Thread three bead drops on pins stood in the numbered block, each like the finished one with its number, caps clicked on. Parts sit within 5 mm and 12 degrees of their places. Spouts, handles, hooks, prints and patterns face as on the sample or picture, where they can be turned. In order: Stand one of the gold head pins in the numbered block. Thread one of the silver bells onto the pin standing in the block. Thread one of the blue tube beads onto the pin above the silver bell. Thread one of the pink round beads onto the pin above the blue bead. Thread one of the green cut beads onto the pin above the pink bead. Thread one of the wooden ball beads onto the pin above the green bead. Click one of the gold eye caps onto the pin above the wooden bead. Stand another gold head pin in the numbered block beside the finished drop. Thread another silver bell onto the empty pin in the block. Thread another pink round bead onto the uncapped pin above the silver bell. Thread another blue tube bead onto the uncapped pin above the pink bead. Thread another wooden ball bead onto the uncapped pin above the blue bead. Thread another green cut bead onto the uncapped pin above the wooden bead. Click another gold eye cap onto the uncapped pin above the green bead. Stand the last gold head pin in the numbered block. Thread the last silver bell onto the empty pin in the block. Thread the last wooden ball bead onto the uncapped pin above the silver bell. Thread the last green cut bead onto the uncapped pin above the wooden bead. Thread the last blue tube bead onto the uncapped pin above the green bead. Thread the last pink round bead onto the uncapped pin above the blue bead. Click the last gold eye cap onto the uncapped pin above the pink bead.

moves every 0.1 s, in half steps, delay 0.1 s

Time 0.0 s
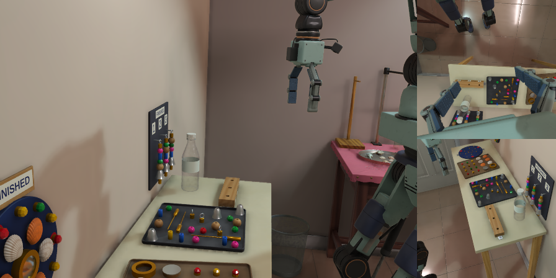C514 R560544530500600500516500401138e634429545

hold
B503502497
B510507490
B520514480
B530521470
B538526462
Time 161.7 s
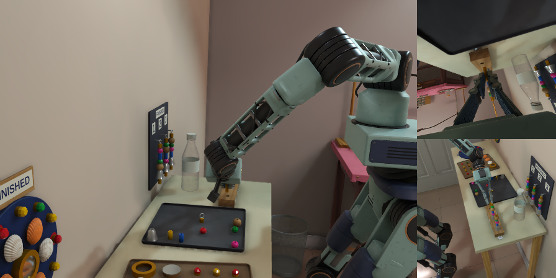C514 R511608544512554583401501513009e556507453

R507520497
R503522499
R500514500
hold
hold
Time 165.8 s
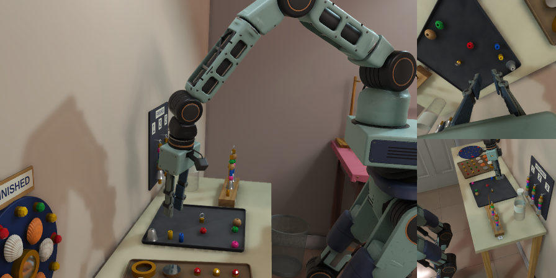C514 R472607496492598516452510413031e537476497

R462502459479472488500
R460506458481474489500
R468512464488482493500
R476514474495492497500
R488510486
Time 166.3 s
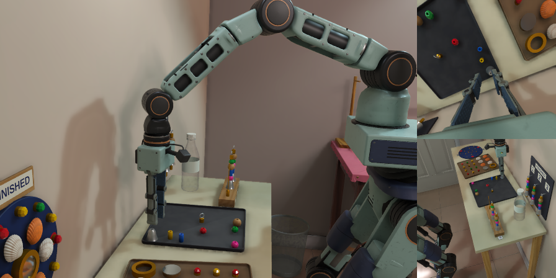C514 R462609486500600500472500404031e530488505

hold
hold
hold
R500516500
R499530502
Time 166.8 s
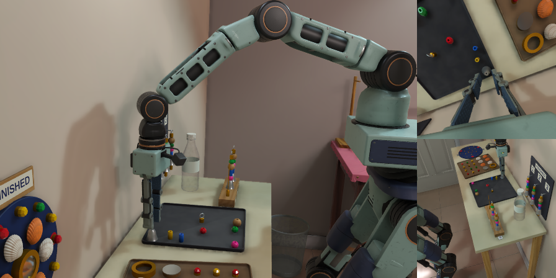C514 R461610485500600500472500404031e530489504

R501534503498500499500
R500528500
R500516500
hold
hold
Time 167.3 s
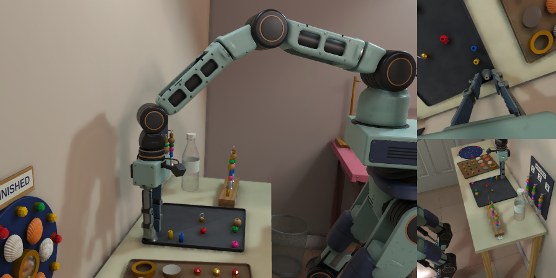C514 R461617485500600499472500404031e528494504

R500500500500500500469
hold
hold
hold
hold
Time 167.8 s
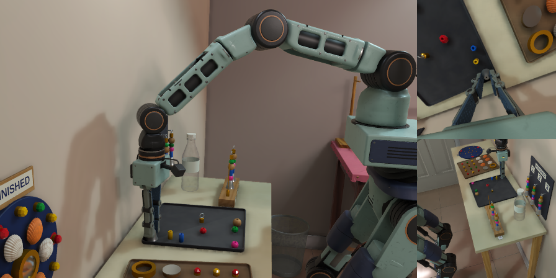C514 R461617485500600499472500404019e528494504

hold
hold
hold
R502484501
R506468506
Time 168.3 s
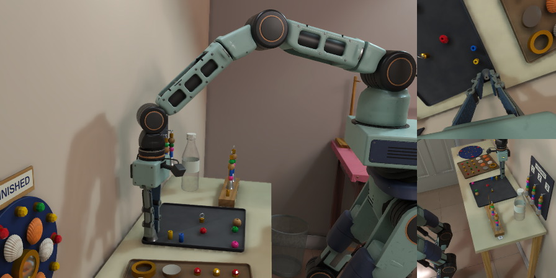C514 R461617485500600499472500404019e528494504

R520452526500498500500
R534448548
R548446568500496500500
R558452579
R561458585501494498500
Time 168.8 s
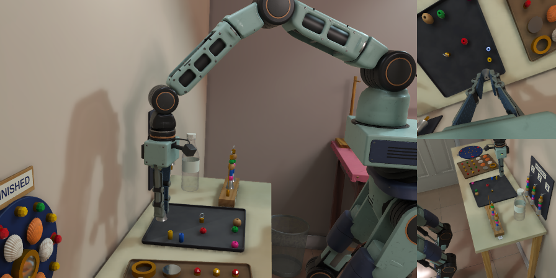C514 R468605494499600499474499404019e533478511

R563460586501494498500
R563462586501494498500
R563464586501494498500e542446558
R563464586501494498500
R563464586501494498500
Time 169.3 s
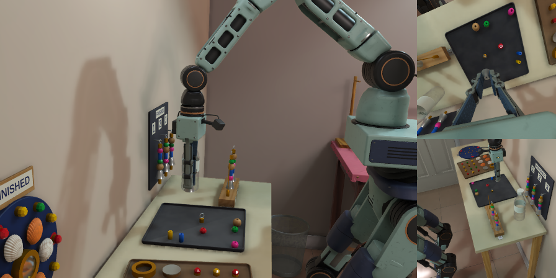C514 R485594517499600499479499402019e545459525

R561464585501494498500
R561464585
R560464582499496497500
R554468577501496498500
R542476558501496498500
